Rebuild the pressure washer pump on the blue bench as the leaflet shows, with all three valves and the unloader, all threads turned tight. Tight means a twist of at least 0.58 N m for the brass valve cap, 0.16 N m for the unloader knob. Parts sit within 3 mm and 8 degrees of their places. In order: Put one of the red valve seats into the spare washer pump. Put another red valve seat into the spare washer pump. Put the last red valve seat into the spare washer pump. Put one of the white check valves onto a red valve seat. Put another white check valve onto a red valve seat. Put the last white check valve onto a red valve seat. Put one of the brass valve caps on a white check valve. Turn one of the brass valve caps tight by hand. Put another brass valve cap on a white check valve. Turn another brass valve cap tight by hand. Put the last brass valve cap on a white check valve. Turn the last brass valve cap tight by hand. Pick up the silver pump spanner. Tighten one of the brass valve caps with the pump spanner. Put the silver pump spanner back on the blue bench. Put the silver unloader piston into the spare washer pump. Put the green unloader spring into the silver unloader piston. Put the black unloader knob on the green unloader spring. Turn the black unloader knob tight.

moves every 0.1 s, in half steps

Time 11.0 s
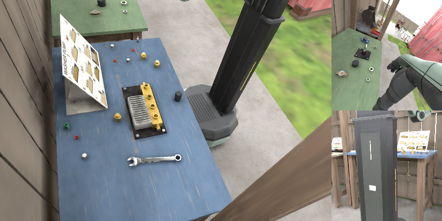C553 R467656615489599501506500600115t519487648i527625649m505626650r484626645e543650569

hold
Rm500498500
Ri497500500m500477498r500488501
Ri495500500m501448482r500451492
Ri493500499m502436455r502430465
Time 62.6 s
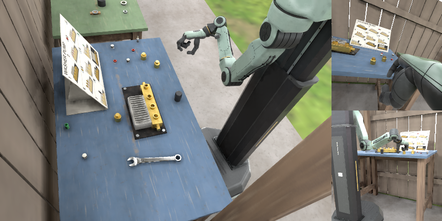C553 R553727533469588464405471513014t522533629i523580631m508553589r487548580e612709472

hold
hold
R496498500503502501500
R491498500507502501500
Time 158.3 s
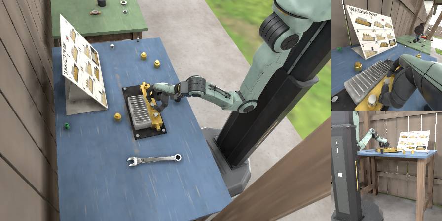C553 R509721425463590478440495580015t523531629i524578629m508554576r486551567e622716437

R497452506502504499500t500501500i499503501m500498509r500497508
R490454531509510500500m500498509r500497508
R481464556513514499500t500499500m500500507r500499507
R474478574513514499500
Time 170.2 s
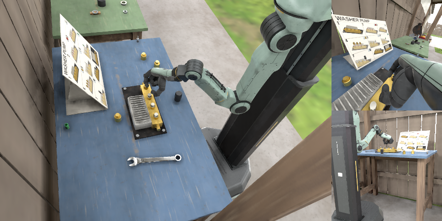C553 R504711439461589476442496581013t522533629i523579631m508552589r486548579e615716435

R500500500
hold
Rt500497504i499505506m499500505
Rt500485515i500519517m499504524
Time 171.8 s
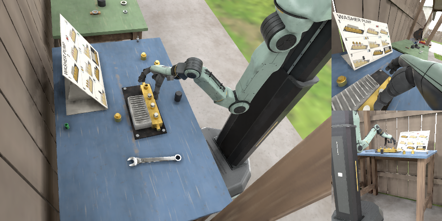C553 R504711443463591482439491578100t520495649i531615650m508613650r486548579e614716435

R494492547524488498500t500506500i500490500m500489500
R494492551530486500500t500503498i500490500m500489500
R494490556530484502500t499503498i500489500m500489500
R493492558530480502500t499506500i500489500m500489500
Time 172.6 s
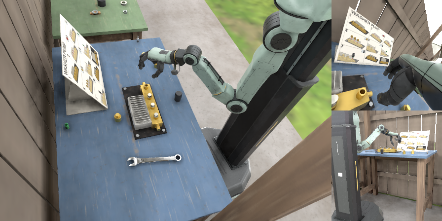C553 R500707471465593510418464544054t519516649i531590650m508589650r486548579e614716436

R491496571521472497500t500501500
R490498574519472497500t500503499i500496499m500497499r500500499
R492498577518470495500t500501500i500500499m500500499r500500501
R491498580515470494500t500505500i500501500m500501500
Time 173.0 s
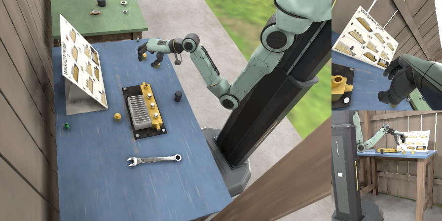C553 R498707488465593515409463519048t519520648i531587649m508587649r486548580e607716441

R491498583511468492500t500501500i500501500m500501500r500500501
R491500583509468488500t500504500i500498500m500498500r500500498
R489502584505470484500t500502500i500500501m500500501r500500499
R487504580497472479500t500503500i500500501m500499500
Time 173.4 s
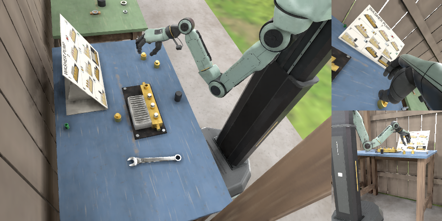C553 R496707507471595511404472495045t520523649i531588650m508587650r486548579e595712456

R489504575494476476500t500501500i500501500m500501500r500500501
R490504569493478474500m500501500
R491506562494478473500
R490508556495480475500
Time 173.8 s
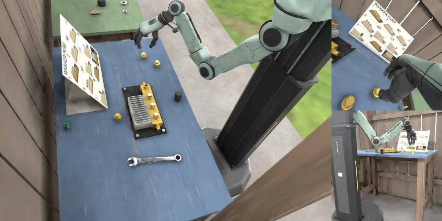C553 R495709521489599503403490478045t520524649i531588650m508588650r486548580e581701475

R490512549496484480500
R492516536498486483500
R497522520500492491500
R498524505501498497500
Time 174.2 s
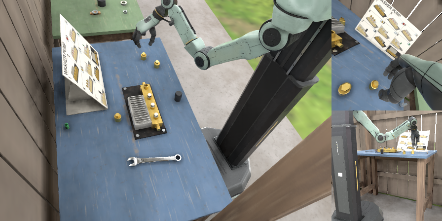C553 R494714528500600500405500470045t520524649i531588650m508588650r486548580e574693484

hold
R501504497
R500500500
hold
R500500500
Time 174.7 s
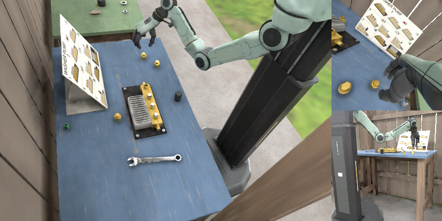C553 R494715528500600500405500470045t520524649i531588650m508588650r486548580e574693484

R500506496
R499514489
R497520486
R496528484
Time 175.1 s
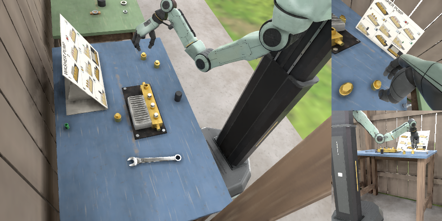C553 R494717526500600500405500470045t520524649i531588650m508588650r486548580e575695482

R497538486
R497542490
R498536496
R500530500500500500500t500502500i500498500m500497500
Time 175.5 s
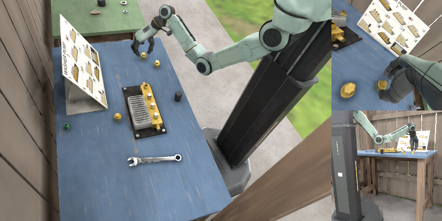C553 R493726524500600500405500470045t520524649i531588650m508588650r486548580e576697479

R502522499t500506500i500495500m500494500
R500512500t500509500i500491500m500491500
R500506500t500510500i500490500m500490500
Rt500509500i500495500m500495500
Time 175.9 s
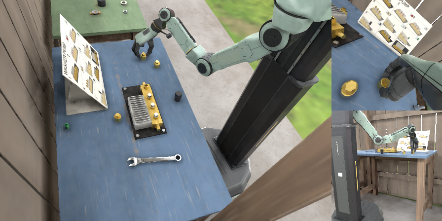C553 R493729524500600500405500470028t520532649i531580650m508579650r486548580e577698478

Rt500499500i500499500
Rt500503499i499498499m500498499r500500499
Rt501507498i499496499m500496498r500500496
Rt501508498
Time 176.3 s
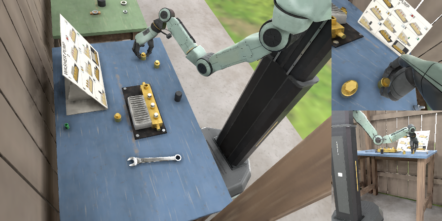C553 R493729524500600500405500470026t520533649i530579650m508577650r486548577e577698478

Rt501509498i500495499m500496499r500500496
Rm500496499r500500497
R500496500r500500497
R500490500r500501497
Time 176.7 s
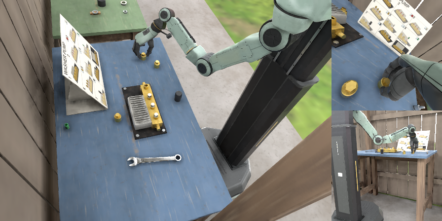C553 R493729524500600500405500470026t520533648i531578650m508577650r486549573e577698478

R500480500
R500470500r500501497
R500464500
R502466499t501509498i499495499r500501497
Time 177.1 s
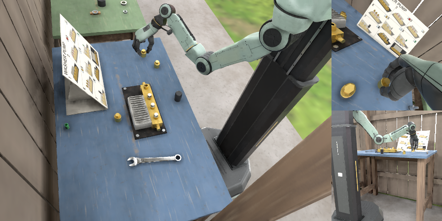C553 R493723524500600500405500470026t520533648i531578650m508577650r486550570e576697479

R500474500t501511497i499494498m500495498
Rt501512497i499493498m500494498r500501498
R500496500499498498500r500501499
Rr500501499
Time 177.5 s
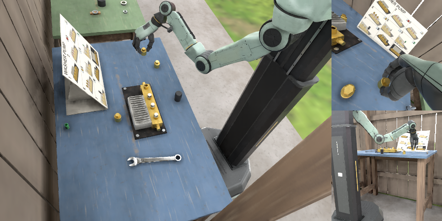C553 R493720524500600500405500469025t520534648i531578650m508577650r486551568e575696480

R499500498500500500500
R501498497
R502492499e502494499
R500482500e500482500
